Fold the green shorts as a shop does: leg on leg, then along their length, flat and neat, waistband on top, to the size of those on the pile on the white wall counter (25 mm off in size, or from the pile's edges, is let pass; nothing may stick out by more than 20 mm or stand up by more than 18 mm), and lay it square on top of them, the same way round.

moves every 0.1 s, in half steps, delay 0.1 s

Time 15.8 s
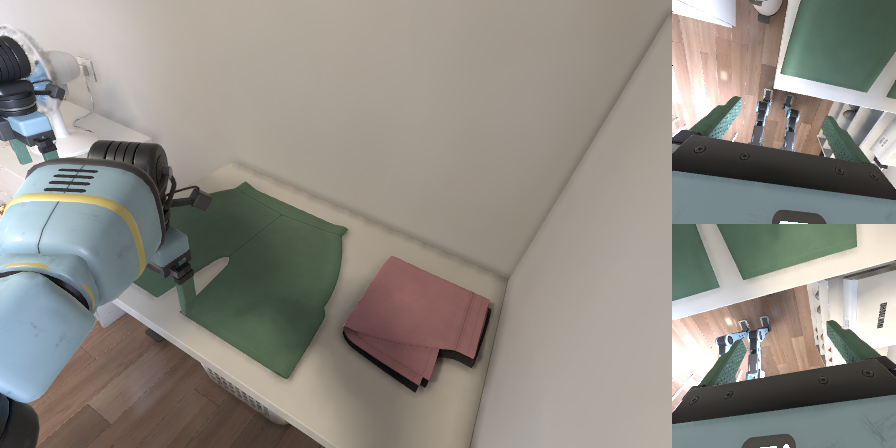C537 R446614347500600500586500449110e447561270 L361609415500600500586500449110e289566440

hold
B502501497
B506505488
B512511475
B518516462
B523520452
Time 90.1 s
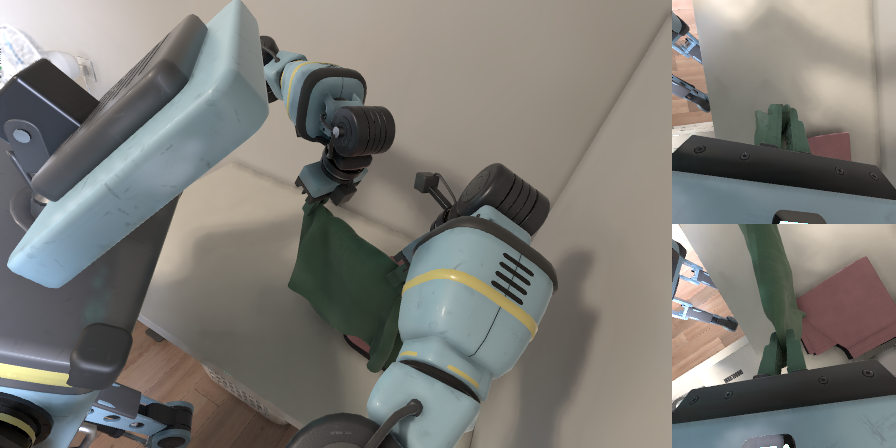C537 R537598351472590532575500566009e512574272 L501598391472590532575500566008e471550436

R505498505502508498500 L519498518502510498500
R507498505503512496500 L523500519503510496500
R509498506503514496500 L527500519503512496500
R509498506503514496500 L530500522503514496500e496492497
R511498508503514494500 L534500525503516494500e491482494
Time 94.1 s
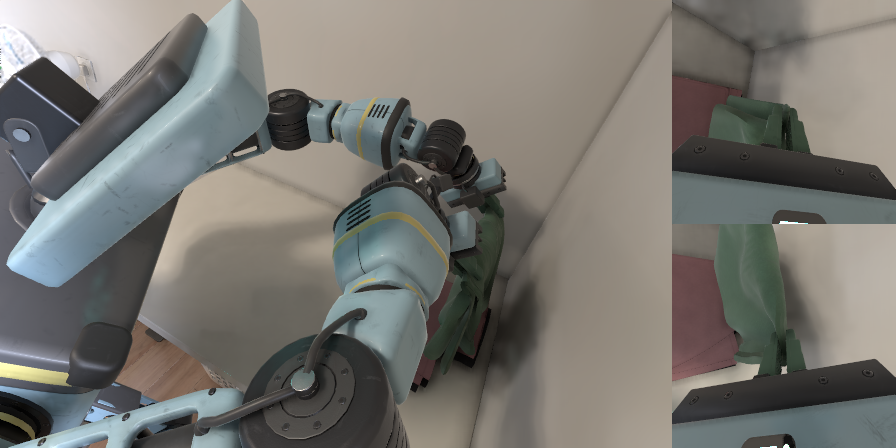C537 R570597355576564504561430464008e507561278 L598597402576564504561430464008e485571429

hold
hold
hold
hold
hold
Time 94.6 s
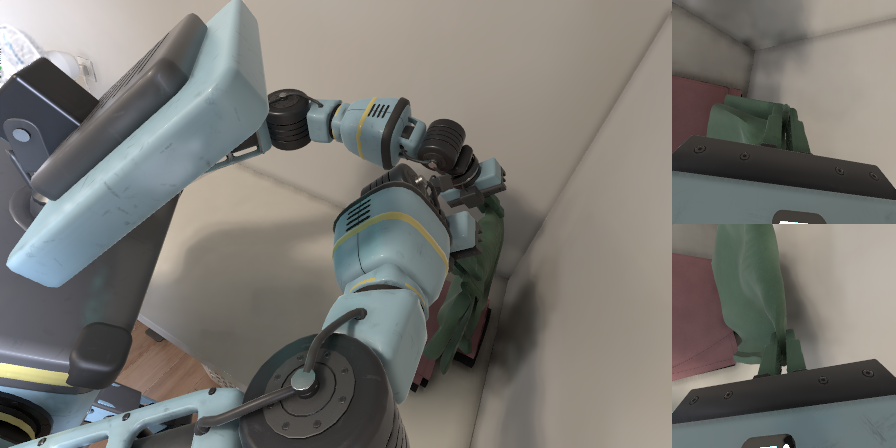C537 R570597355576564504561429465008e507561278 L598597402576564504561430464008e485571429

hold
hold
hold
hold
R504498499498500498500 L506500499498500498500
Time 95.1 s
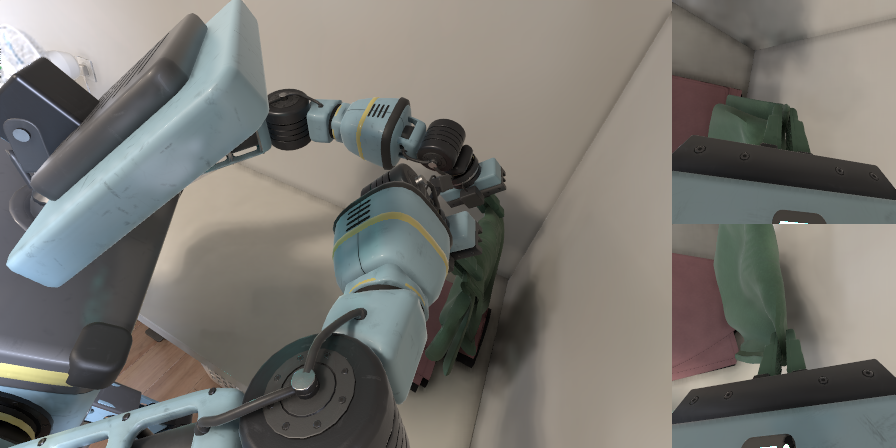C537 R570597355576564504561429465008e507561278 L598597402576564504561430464008e485571429

R511498496499500496500 L513500498497500495500
R516500493497500495500 L517500495497500493500
R518500491497500493500 L518498491497500493500
R518500489495502493500 L518498489495500493500
R519498485495502493500 L521498488496500491500
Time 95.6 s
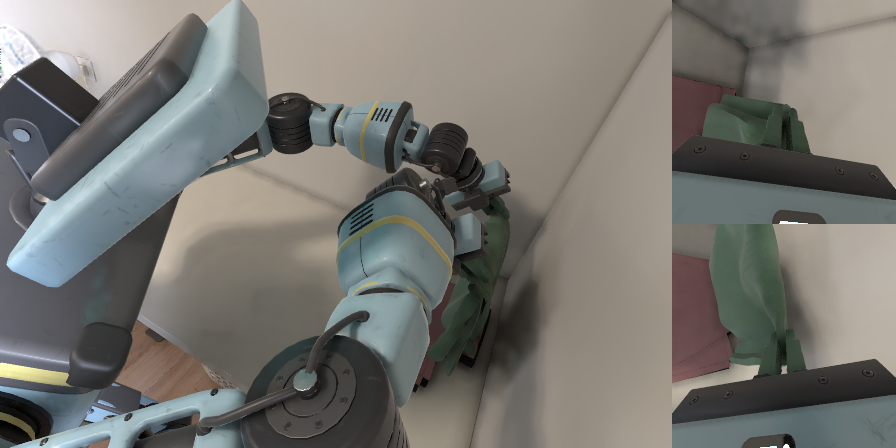C537 R573597354579562503559427466008e508562278 L601597401578562503559427466008e486572427

R521498486496500491500 L521500488496500491500
R521500486496500491500 L523500488496500491500
R521500486494500491500 L523498486496502491500
R521500486494500491500 L523498488496500491500
R521500486496500491500 L521500488496500491500
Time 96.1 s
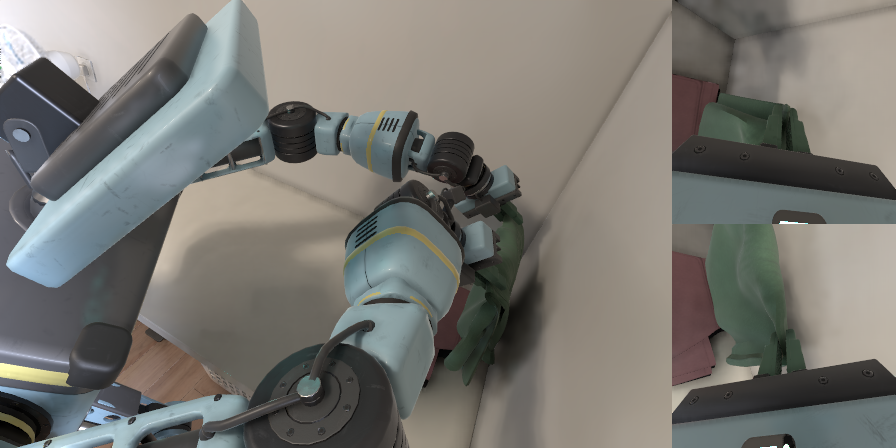C537 R579597350583556500553421469008e508563277 L607597397583556500553421469008e489575423

R519502487495500493500e498498498 L521504488496500491500
R516504489495500493500 L518504489496500491500
R514506491497502493500 L516504491498500491500
R512504492497502495500 L513502494497500493500
R509506494497500495500 L511508496497500495500
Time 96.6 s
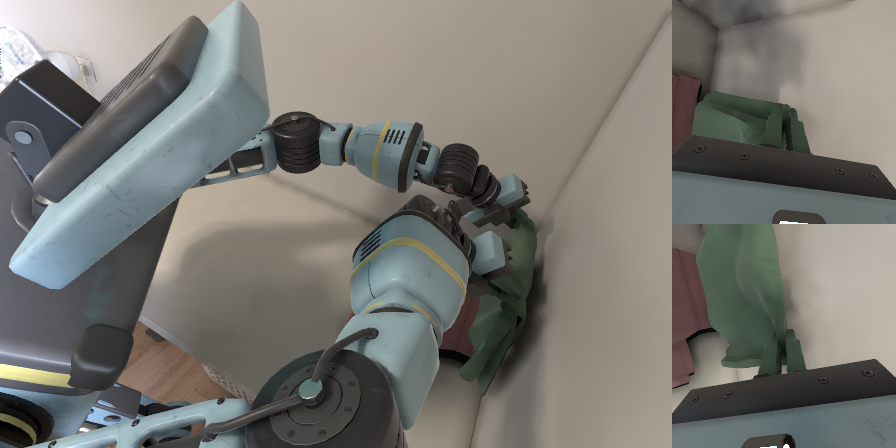C537 R585598347587550498548417472008e508564276 L612598394587550498547417472007e491578419

R502514498 L504514499
R496520501 L498518502
R491518502 L493518505
R489514506 L491514506
R486512508 L488512510e492492521
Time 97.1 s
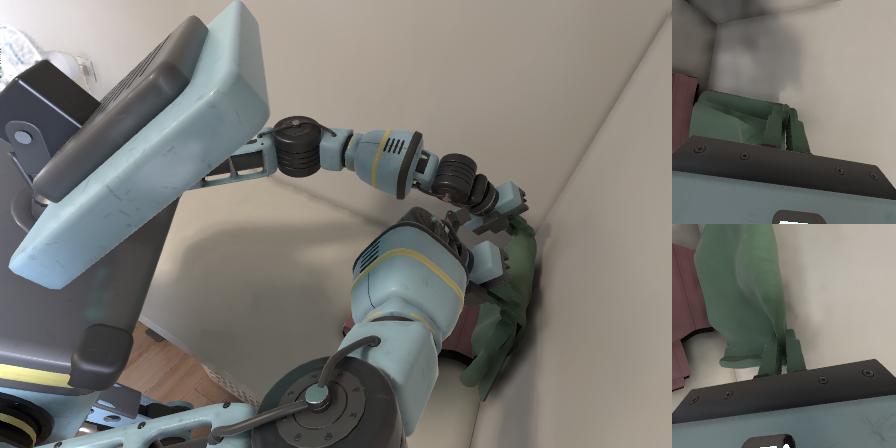C537 R585602347588548498546415473008e509566276 L613602394587548497546415473007e491580420

R482510509 L484510511e491490525
R480508510 L479506512
R477508512 L479508514
R477508512 L479506514
R480508510 L479508512
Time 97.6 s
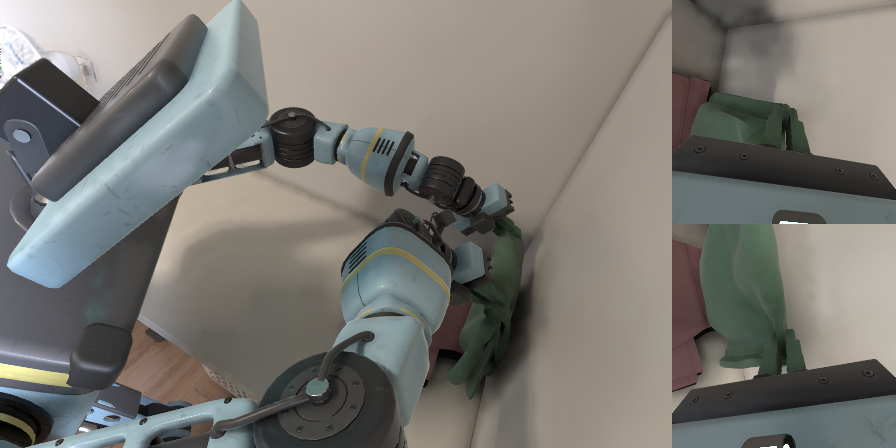C537 R580604350588548498546415473008e509566278 L608605397587548497546415473007e488579427

R480510510 L481508513
R480510510 L481510513
R482510511 L482510511
R482510509 L484510511
R482512509e497496514 L484512511
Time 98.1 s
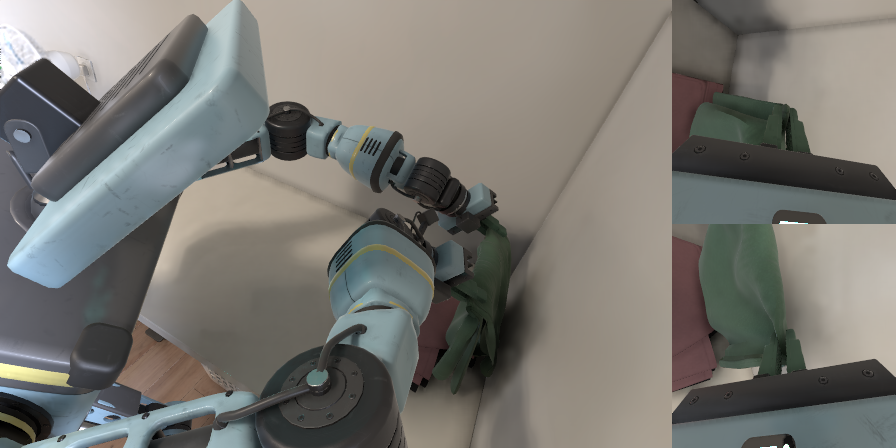C537 R575607353588548498546415473008e509567279 L602607400588548497546415473007e485579434

R482512509 L484512511
R482512509 L483512513
R484512509 L484512511
R491506506 L491508506
R496502501
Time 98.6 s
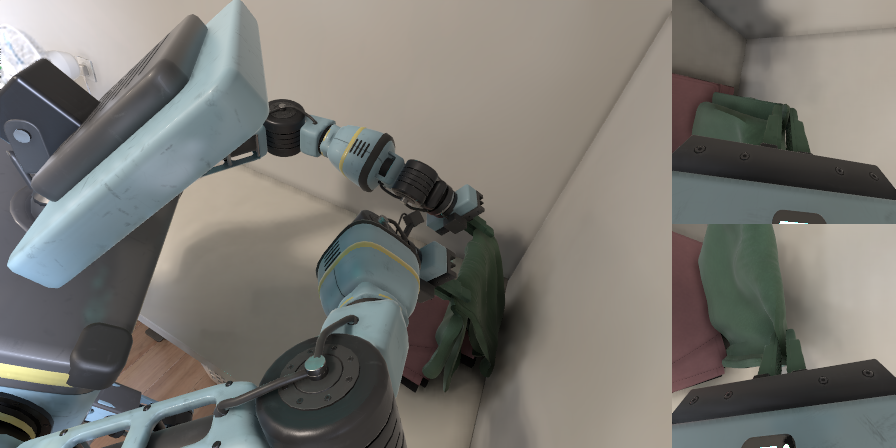C537 R570611356588548498546415473008e509567282 L598611402588548497546415473007e481580439

hold
hold
hold
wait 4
R498500500 L498500502
R489508506 L490508508
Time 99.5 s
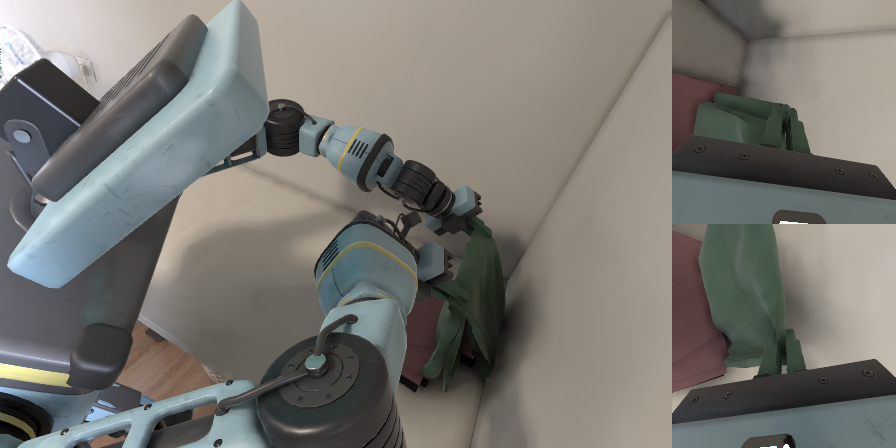C537 R570611356588548498546415473008e509567282 L598611403587548497546415473007e481580440

R479516512 L481518515
R475522515 L474522517
R475522513 L475522515
R473522513 L477522516
R475522513 L477522516
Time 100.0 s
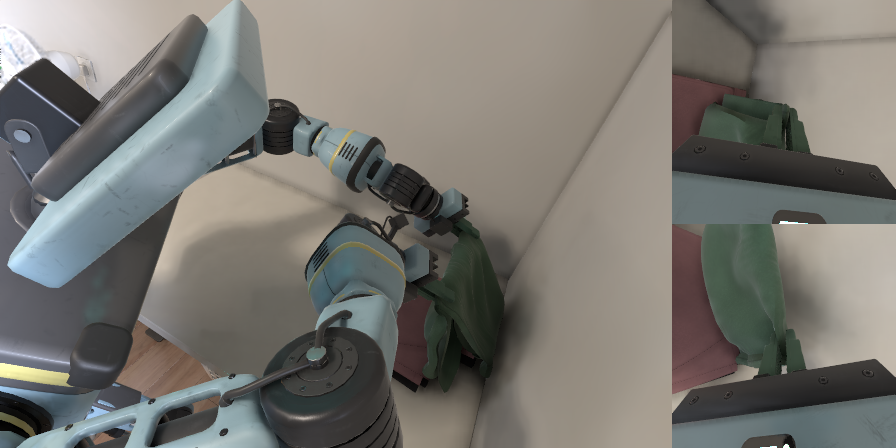C537 R565615359588548498546415473008e509569285 L592615406588548497546415473007e478582445

R475522513 L475522515
R475524513 L477524516
R475524513 L477522516
R477522512e495504524 L477522514
R475524513e495506524 L477524516
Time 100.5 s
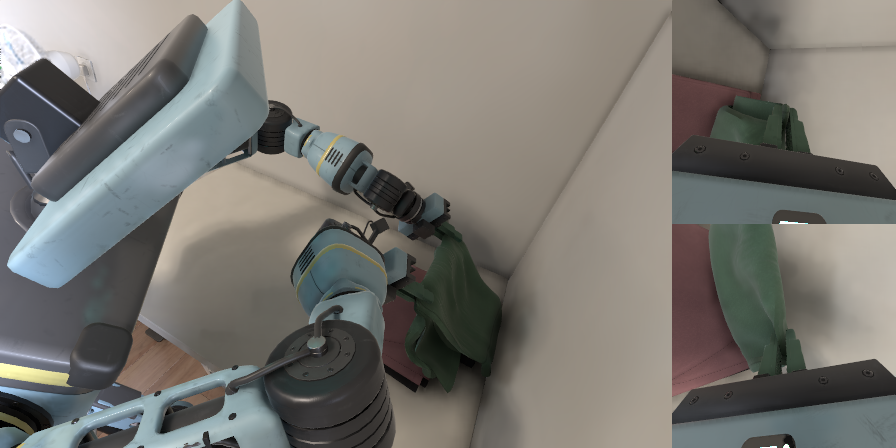C537 R558622363588548498546415473008e509572289 L586622409588548497546415473007e473586451

R475524513 L477524516
R477524512 L477524514
R477522512 L477524514
R477524512 L477524514
R477526512 L479524514e483508515
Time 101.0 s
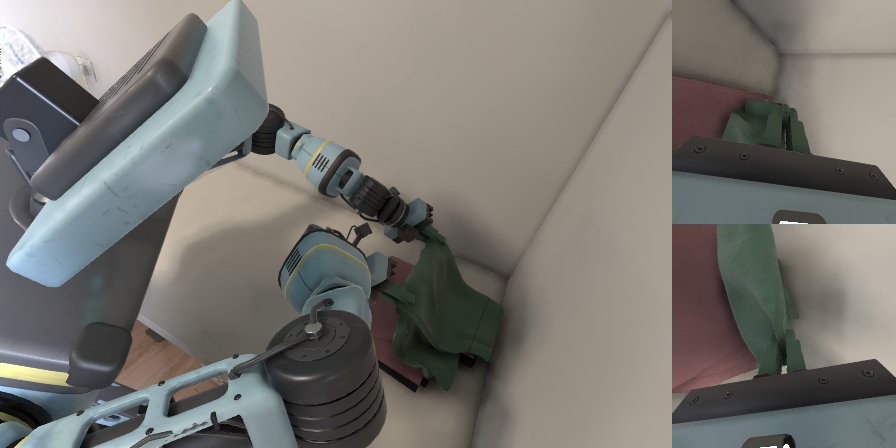C537 R552628366588548498546415473008e508575294 L579628413588548497546415473007e468590456

R479524512 L479526512
R480524510 L481524513
R487514506 L488514508
hold
R500500498 L500500500
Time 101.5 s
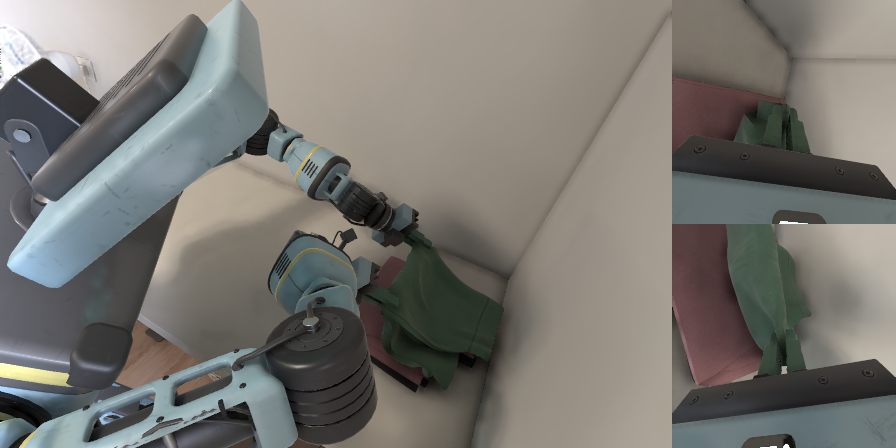C537 R547635370588548498546415473008e507579299 L574635416588548497546415473007e464592460

hold
hold
hold
hold
R491512504 L493512507
R484524509 L484524511
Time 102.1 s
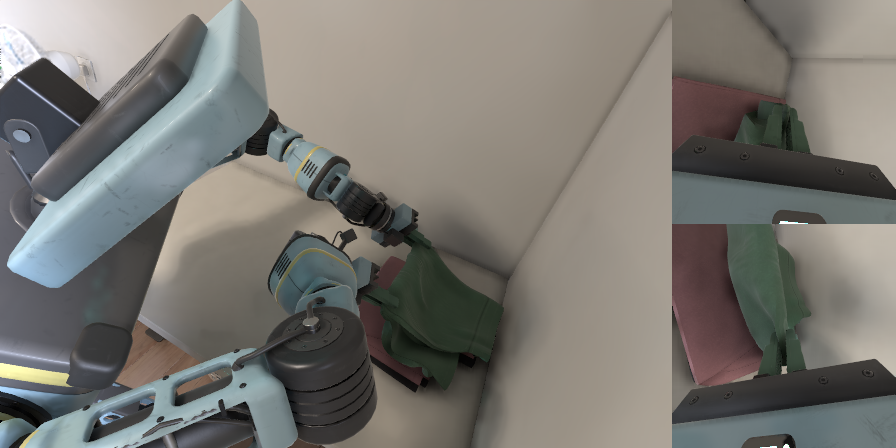C537 R547635369588548498546415473008e507579299 L574635416588548497546415473007e464592460

R479528512e494514521 L481528513
R479528512e491510523 L481526513
R482528511 L482530511
R482528509 L484528511
R482532509 L482532511
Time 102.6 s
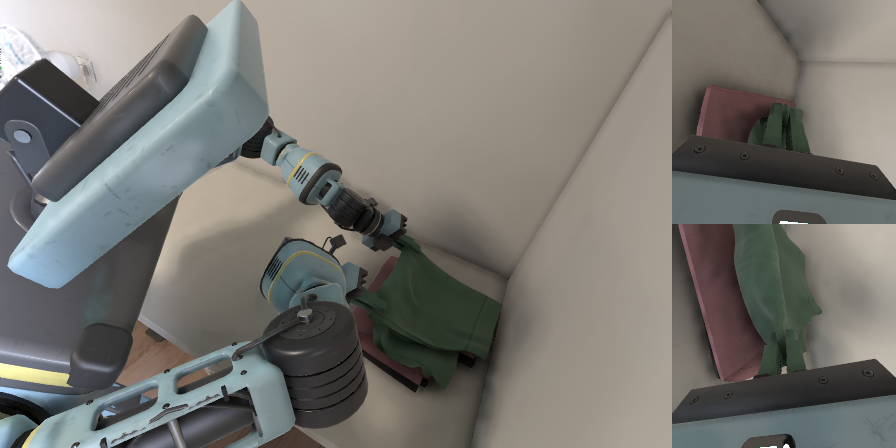C537 R542642372588548498546415473008e506583304 L569642419588548498546415473007e460596463

R482530511e498536512 L484528511
R482530509e498542510 L484530509
R486528508e498536508 L486528509
R491518504498500500500 L491518506
hold
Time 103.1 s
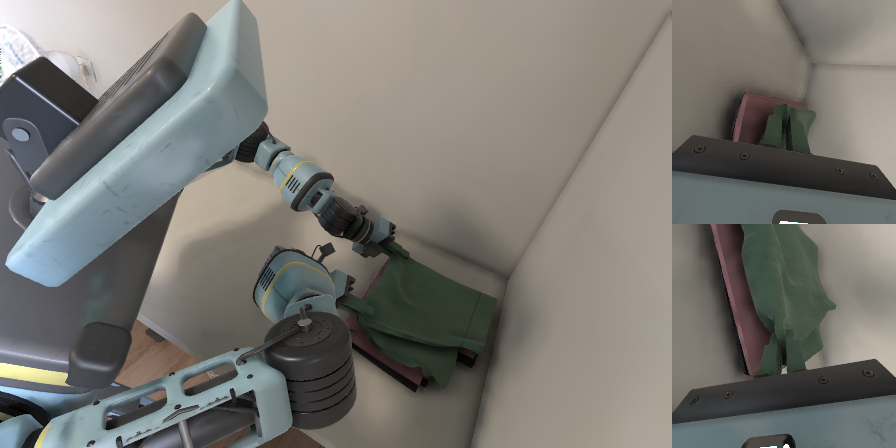C537 R537650375588548498546415473008e505592307 L565650422588548498546415473007e456601465

R500498500
hold
hold
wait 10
R496500501 L495500503
R491502504e500516498 L491502504
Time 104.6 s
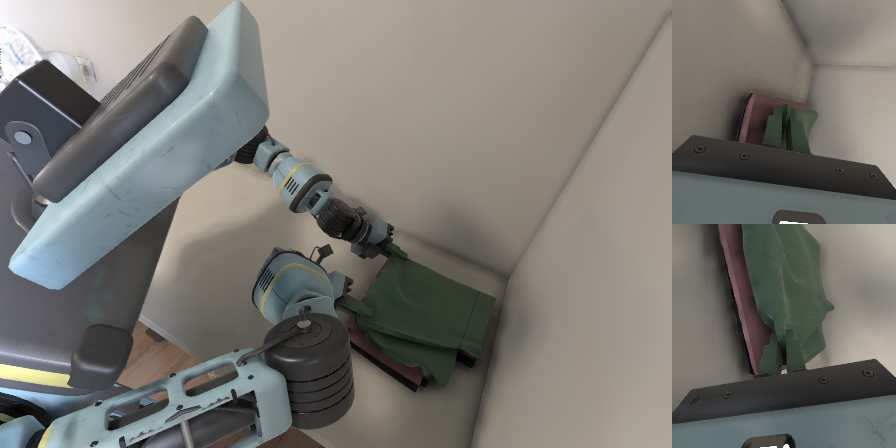C537 R537651375588548498546415474008e505592307 L564651422588548498546415473007e456602465

R487504506e500526498 L489504506
R487504504e497520504 L489504506
R487504506 L489504506
R487502506 L489502506
hold
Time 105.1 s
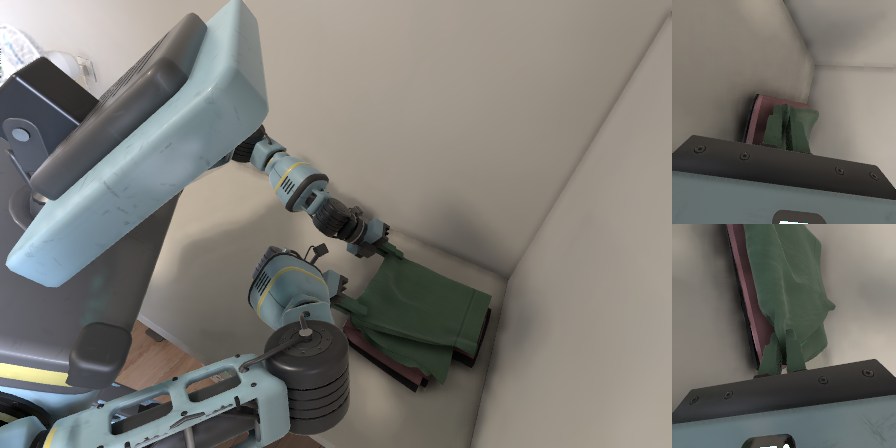C537 R534652376588548498546415474008e505596308 L562652423588548498546415473007e453602466

L498500502
hold
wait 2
R500496498500500500510 L500496500500500500511
R503492496500500500520 L504492499500500500521
R505490497 L505490497
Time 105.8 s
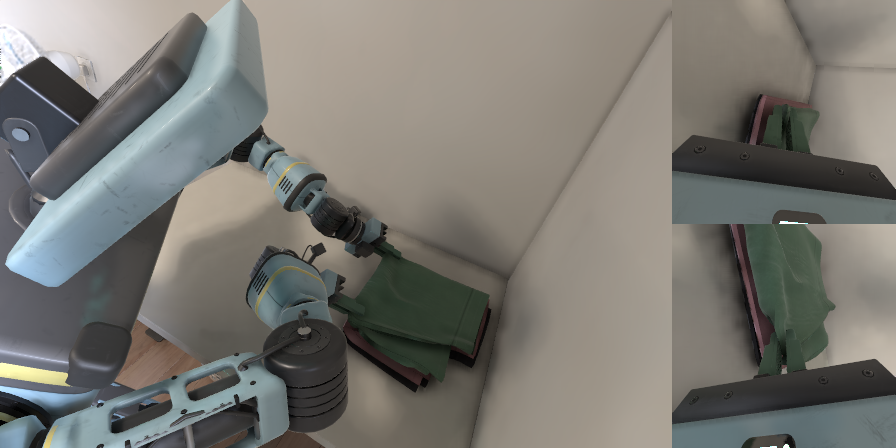C537 R533652377588548498546415474014e504596308 L561652424588548498546415473013e452602467

R507492497500502500509 L505494497500500500509
R504492499 L505492497
R500492500500500500504 L500494498500500500504
R491492504502498502500 L491494502502500502500
R480496508503500505500 L480496506503500505500
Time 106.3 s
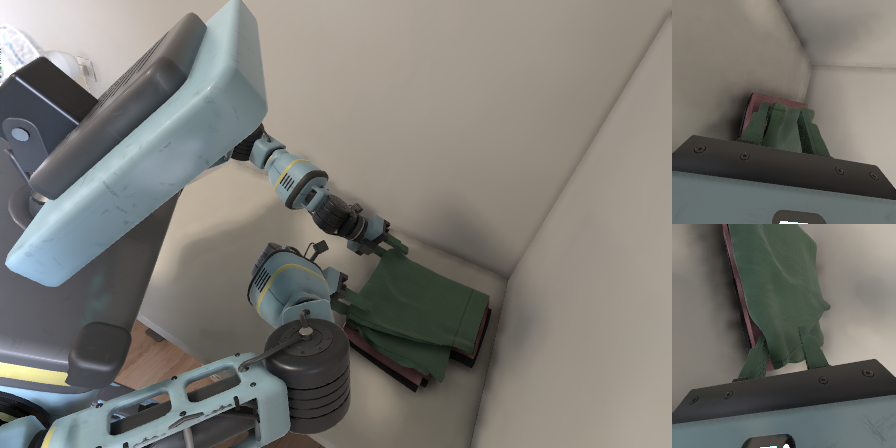C537 R534649376588548497546415473041e505595307 L562649423588548498546415473040e453601466

R471498511503500505500 L471498511503500505500
R465500512503500507500 L467498512503500507500
R465498513506500509500e497516507 L465496513504500509500
R464494515508500512500e500522500 L465494513508500512500
R465488512509500514500e500504500 L465488513509500516500
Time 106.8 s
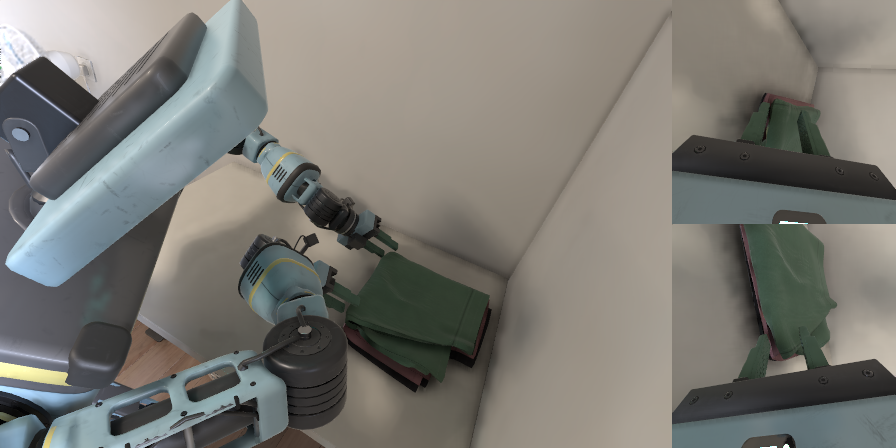C537 R526648379585553500551419470041e504597309 L554648426585553499551419471040e447598469

R470478508511500518500 L471478511511500518500
R481468504512500521500 L481468504512500521500
R490466500512500521500 L490466498512500523500
R496474499508500514500 L498476498508500514500
R500492500 L500492500503500505500
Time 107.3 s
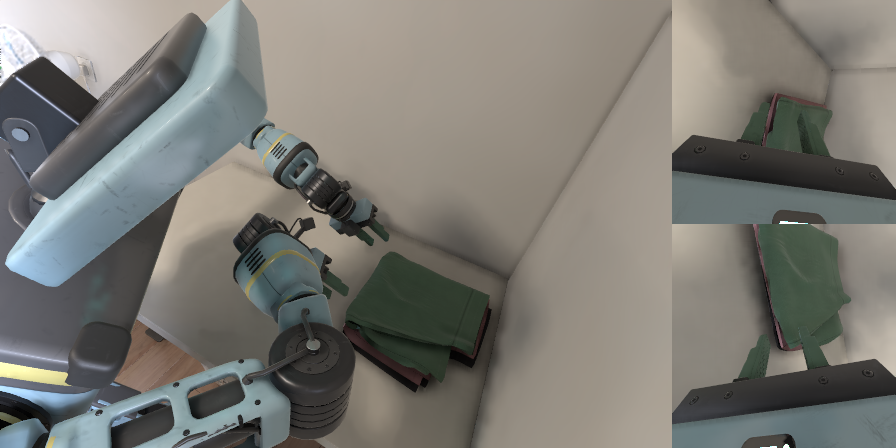C537 R520642381574567506564433463041e506596305 L547642428574567505564432463040e446590470

L500500502
hold
hold
hold
R500498492504500503503
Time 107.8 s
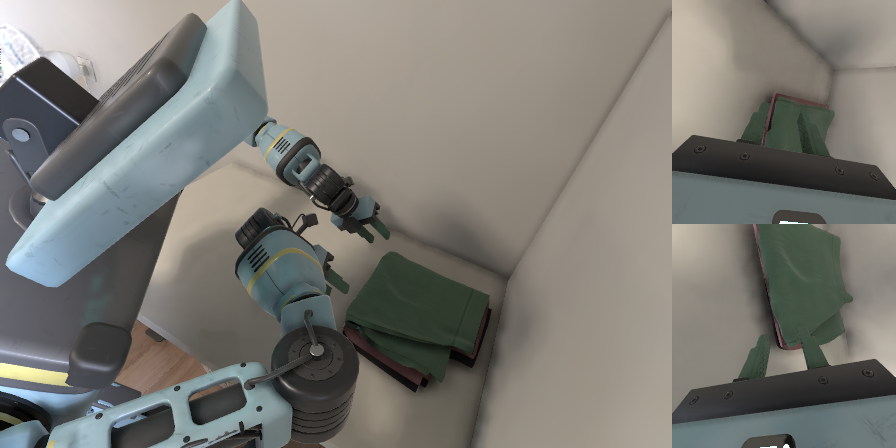C537 R520641381573568506565434462041e506596304 L547641428573568506565434462040e447589470

R499494484507498505505
R501492476509498508500
R499492473510498510504
R501490472512496511500
R502490470512496511504
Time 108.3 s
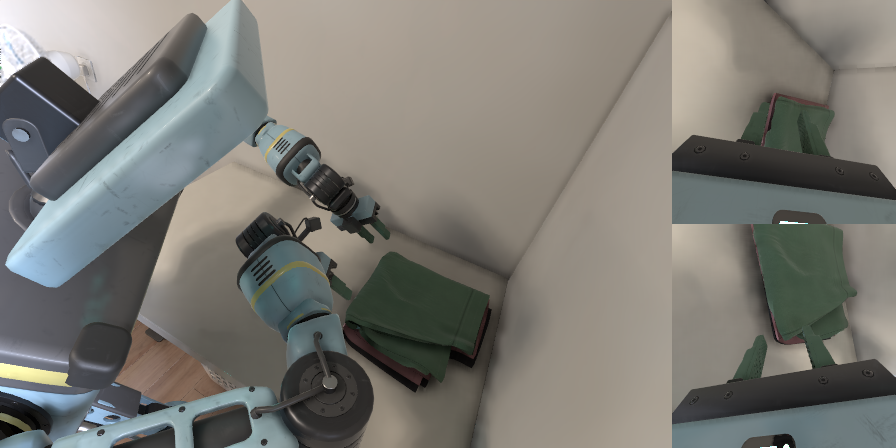C537 R519639375568572513570442459050e509596297 L547641428573568506565434462040e447589470

R505492466514498513500
R507494467514498513504e514504440
R508496467514496513500e513504435
R508494467516496513505
R510498467515496515500
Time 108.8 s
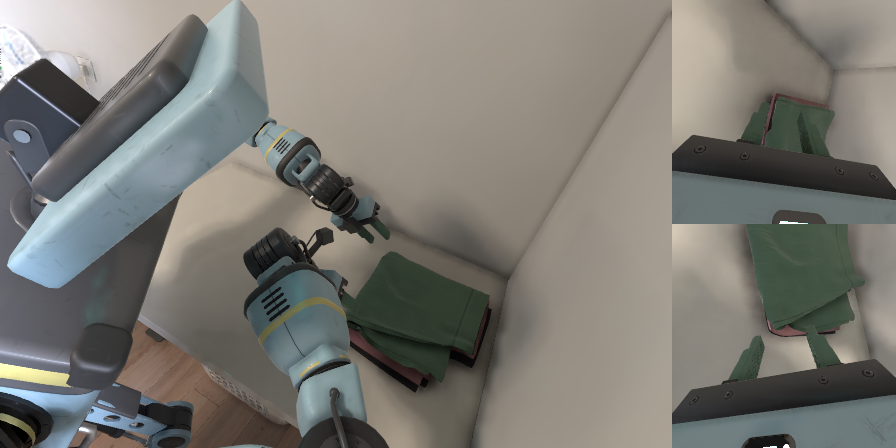C537 R521637366558577525577456454063e514598280 L547641428573568506565434462040e447590470

R516500471516498513503
R518502469516498511500
R518502469516498511504
R520504469516498511500
R522506470516498511503
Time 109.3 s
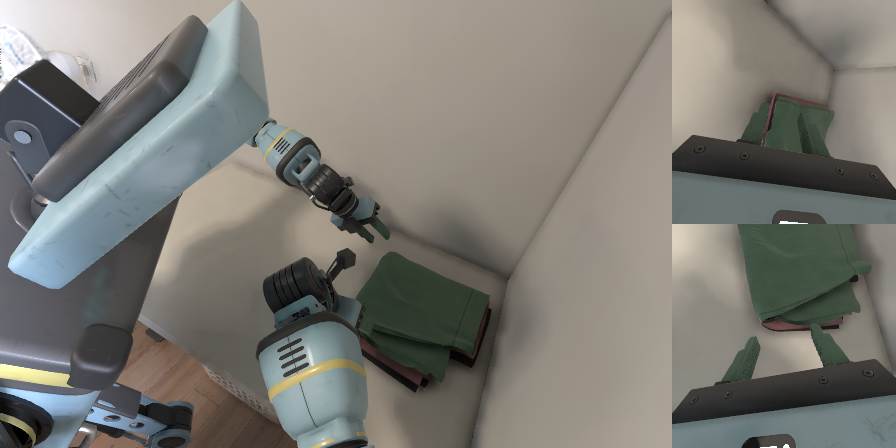C537 R526637357548579539583474451070e514603262 L547641428573568506565434462040e447590470

R524506472516498511500
R524506472514500511503
R525508474514500511500
R525508476515498509503
R523508478513498509500
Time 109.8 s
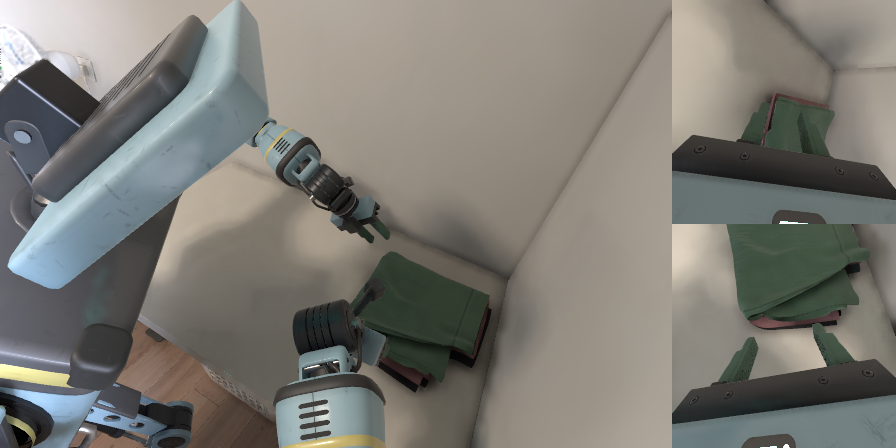C537 R533639350539577550585490449079e510609247 L547641428573568506565434462040e447590470

R522508480511500508500
R520510483509500506500e489504473
R519508487509500506500
R512504492
hold
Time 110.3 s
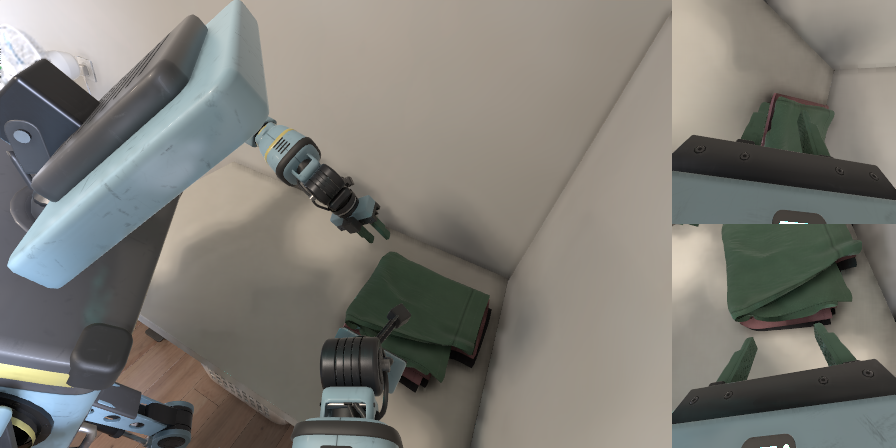C537 R538642345534574558586500449079e507611238 L547641428573568506565434462040e447590470

hold
hold
hold
R497498507498500502497 L502498500501500506497
R495494515493500503493 L502496498502502513500
R496494520491500504500 L504494499503504517500e520476490
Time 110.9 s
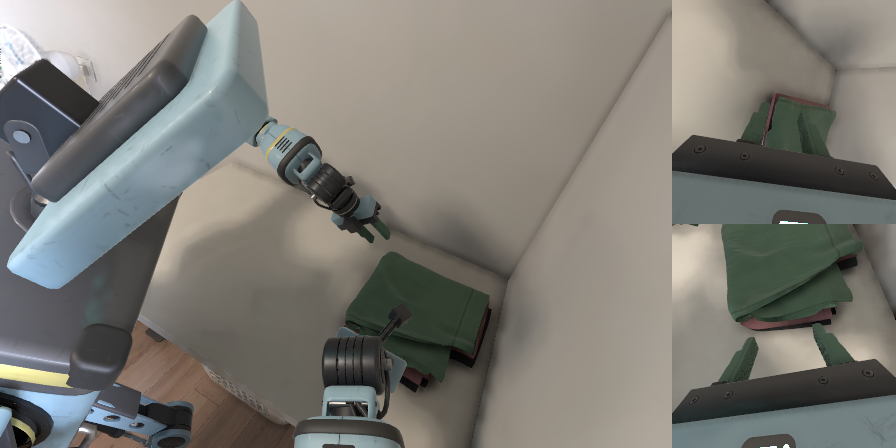C537 R538641346533575557586500449072e507611238 L547641428571571506567437461040e447589469

R498494522491500506494 L506496499504504519500
R495494524488500508500 L507496497504504521500
R495492526489500506493 L509496498504504521488
R495496527486500508500 L508498500504504523500
R495496527486500508493 L509500498503504525495
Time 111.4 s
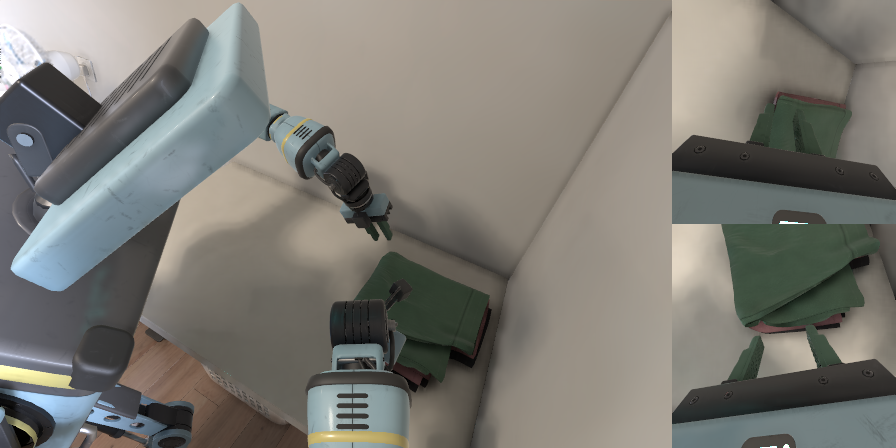C537 R537640353529583549586500449059e511608248 L549640427556583507576452456027e454584466

R495498527486500508500 L511500496505504525500
R495500527486500508493 L513500494505504527497
R495500527486500508500e506476552 L513500494505504525500
R495502527486500508496 L513502494503504525500
R495502527486500508500 L513504494504502523500
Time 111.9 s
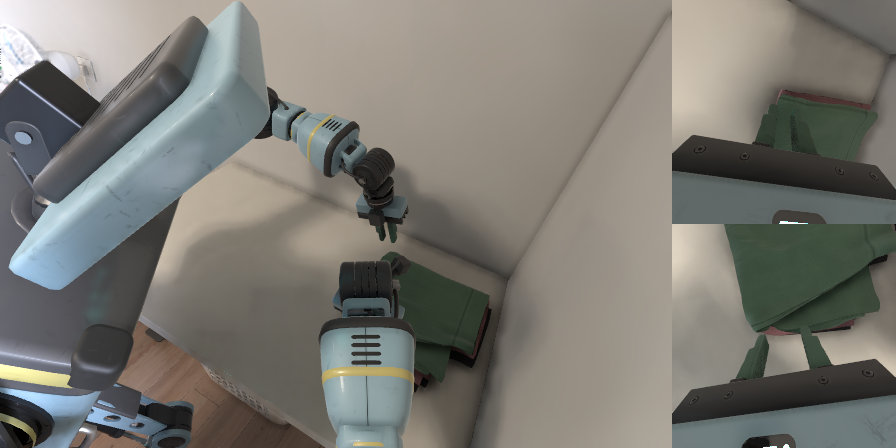C537 R535639360522590537586500449041e514603262 L553639426534594508583474452019e465580458

R495508526486500509496 L513510494504502521497
R497508524486500509500 L518506493503502517500
R498510522486500508496 L518508493503500517500
R496510520489500506500 L516510493503500517500
R497510518489500506500 L516508493503502515500
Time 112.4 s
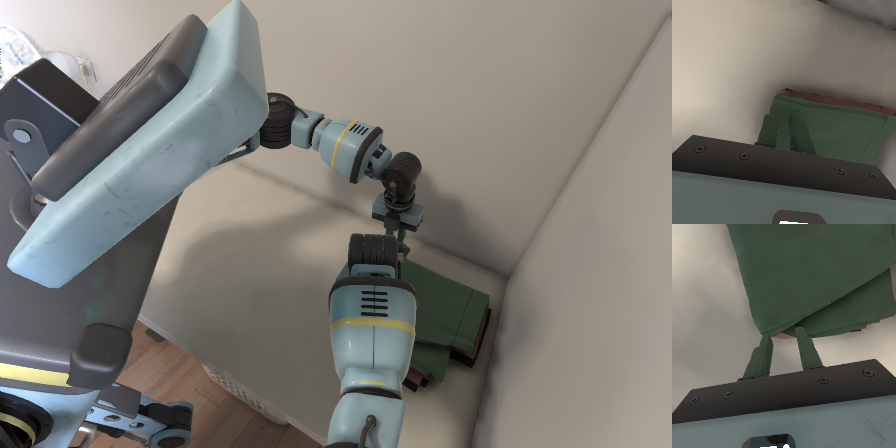C537 R534641367514596524586500449033e514599276 L557642424516598510586491450016e476580447

R497510516491500506500 L513508494502502513500
R498512512493500505500 L511510496502500511497
R499522506 L505520497501500506497
R500530502498500500497 L502528498
R500530500 L500530502
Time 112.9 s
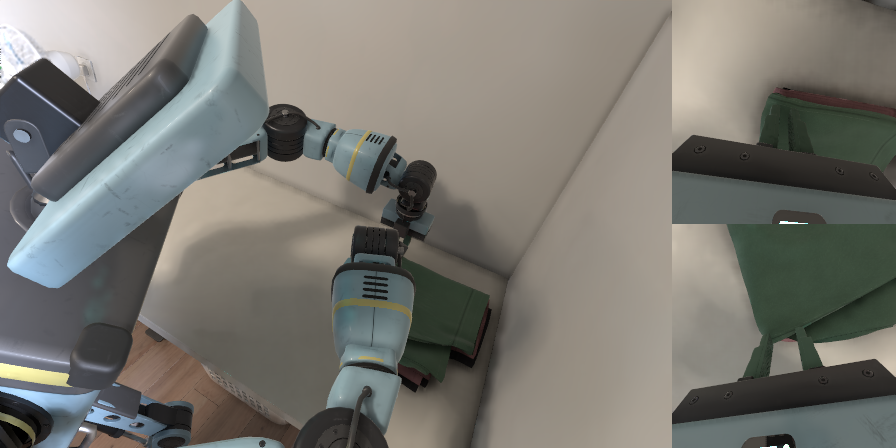C537 R533646370510598518586500449032e513600284 L559646423506599511586500449013e482583439

R500524500 L500528502
R500520500 L500524500
R500518500 L500520498
R500514500 L500514500
R500512500 L500512502
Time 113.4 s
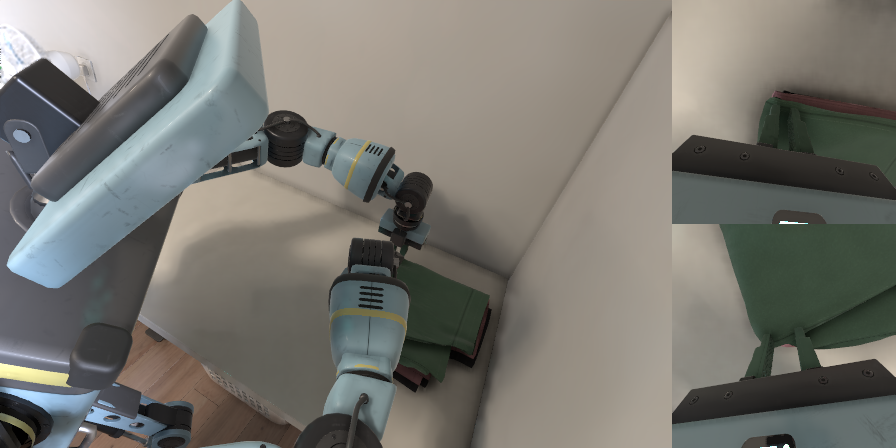C537 R533652370510598518586500450030e512603284 L559652423507599511586500449013e483586439

R500508500 L500508502
R500506500 L500508500
hold
hold
hold
R502506500
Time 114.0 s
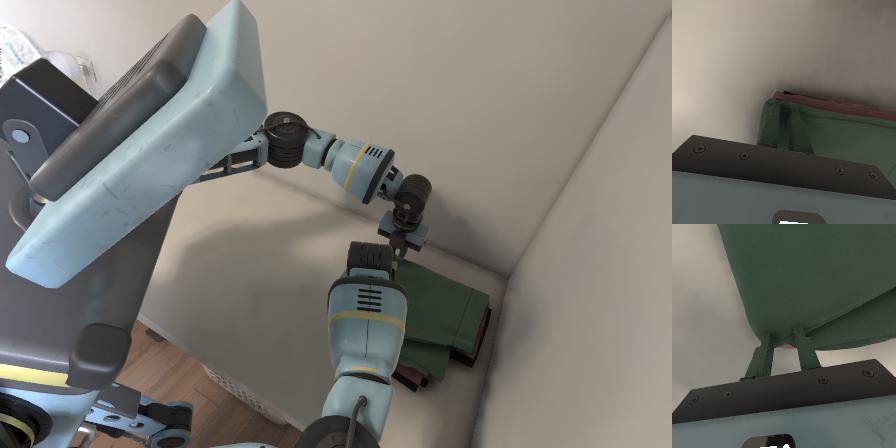C537 R533653370511598518586500449030e512604284 L559653423507599511586500449013e483587439

R502508500 L502506502
R500508500
hold
R500498500 L500504500
R502492500 L500500500
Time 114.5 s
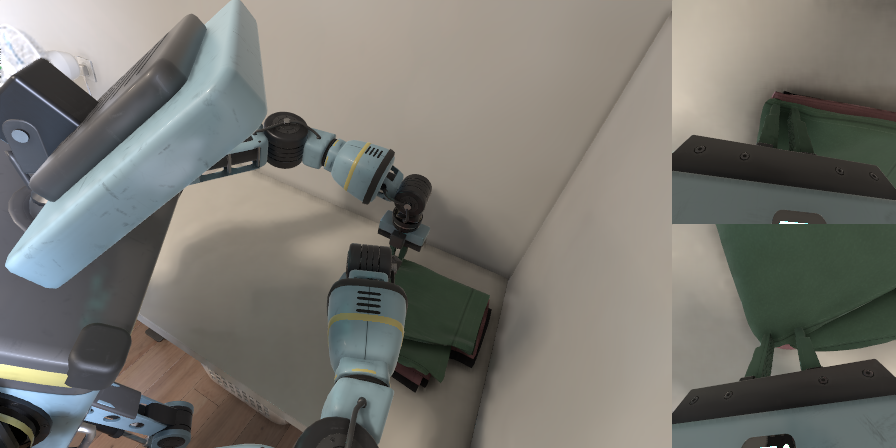C537 R533654370511598518586500450030e512605284 L559653423507599511586500449013e483587439

R502486500e502486500 L500492502
R500480500e502482500 L500482502
R500472500 L500472500
R500468500 L500468500500500498508
R505476495502500500500 L496476501501500496500
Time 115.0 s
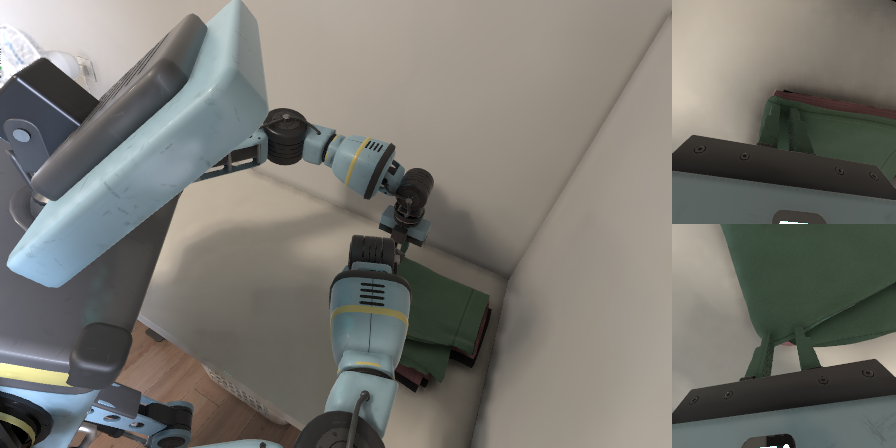C537 R533649370511598518586500449030e513602284 L559649423507599512586500449013e483585439

R512486490504500499500 L489482502502500492516
R517490485505500497500 L485484503500498488500
R520488481505500497497 L480482506498498487511
R522488480505500497500 L478482508499500485500
R525490478505500497496 L476484508501500484511
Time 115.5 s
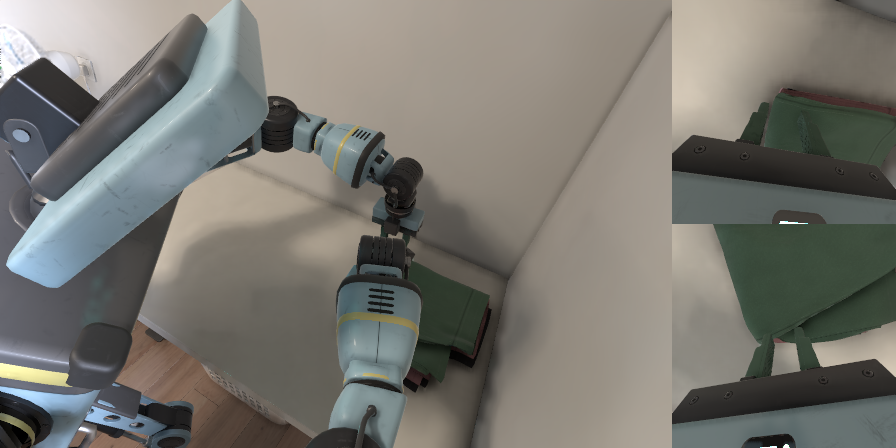C537 R537645366512597522586500449027e513600280 L556643424516598512586491450041e477581446

R529494477507500497500 L475488511501498484500
R531496476507500495500 L475490513499498484506e458488537
R532498474505500497500 L473496515497500483500
R531500476505500497500 L471496515497500485507
R533502476505500497500 L470498517497498485500
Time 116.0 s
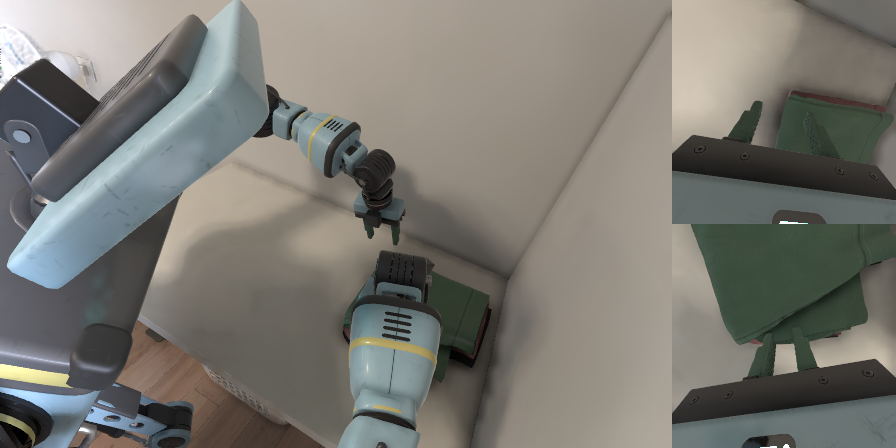C537 R545643359515595527586500450025e514601272 L548641427532594511584477451064e465579457

R534502474505500497497 L470498517497498485506
R534502474e500498480 L470498517497498485500
R533504476504500499497e500498480 L470498517499498485505
R529504479505500497500 L472500517498498487500
R528506481 L477500516498498487504
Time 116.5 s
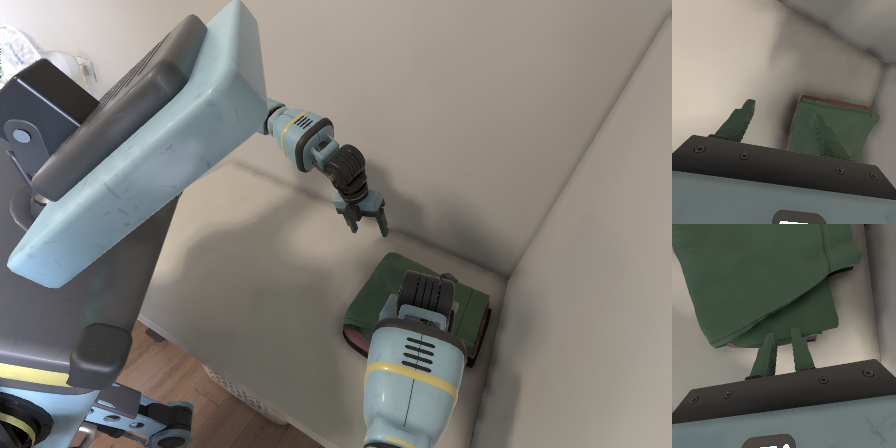C537 R554644353517594531586500450021e514602266 L540640432545589510581465453076e452581466

R526504483502500498500 L479498514498498489500
R519506487502500498500 L484498511498500491500
R512504492 L491498506
hold
hold
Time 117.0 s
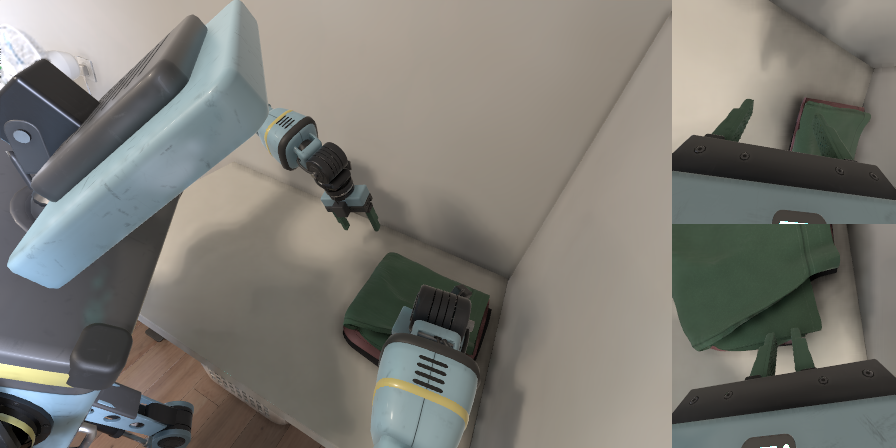C537 R559645349519593532586500450021e514603263 L536640435552585509578458454080e443584471

hold
R500520500 L502502488499500504494
R500538500 L507502475500500508485
R500540500 L511502465500502512500
R500528500 L512502462499502514489
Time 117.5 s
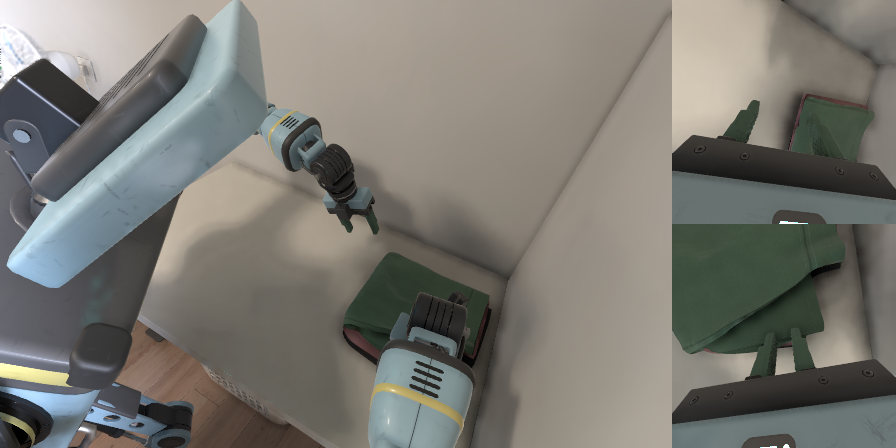C537 R559651349519593532586500449021e513605263 L537640431548587509580461454065e446583469

R500520500 L512502460499502516500
R500514500500500500497 L512502458499504518488e551480467
R500510500 L515504456500504518500
R500506500 L517502454500504518488
L519502457498504520500
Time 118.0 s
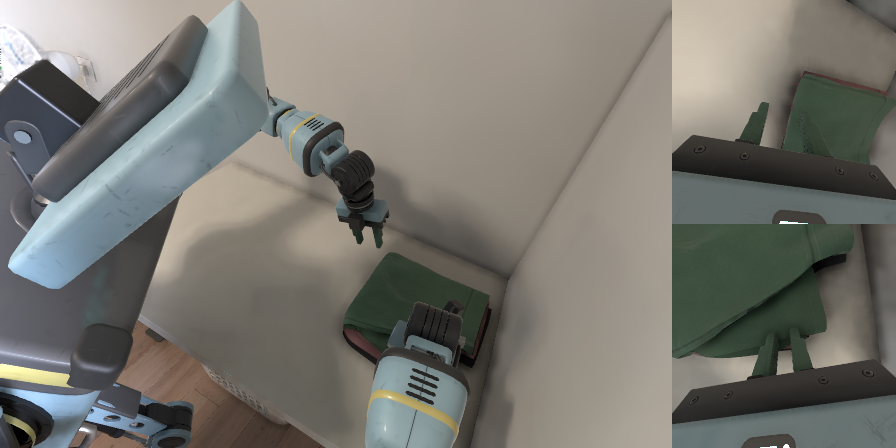C537 R559655349519593532586500449018e513608263 L540641420533594507584474452035e459579462

L518502459498502520494
R500494500 L518506461502502519500
R500488500 L519510463505502517494
R500478500500500500503 L519512467505500515500
R500472500 L518512473506500513496
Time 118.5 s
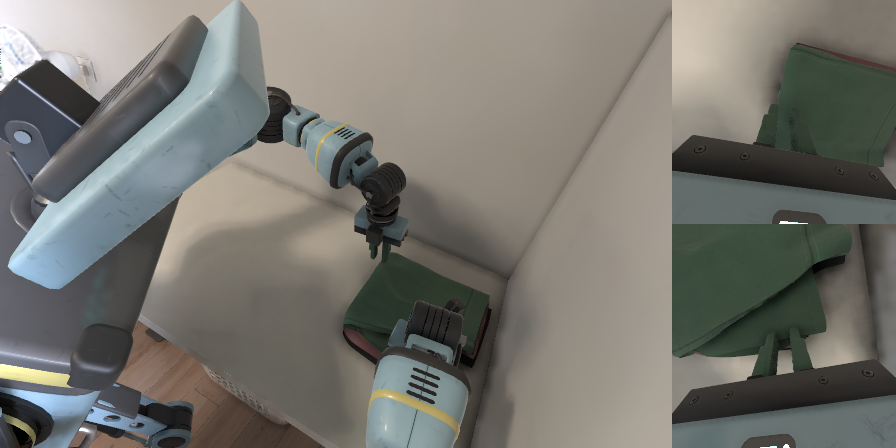C537 R559653349519593532586500449018e513608263 L546642409516598508586490450018e473578449

R507474505499500496497 L515512476506500513500
R515480509496500491495 L512514482504500511500
R522480512494500487500 L508524489
R528480516493500484497e503474525 L502534498
R532484514491500482500 L500534502
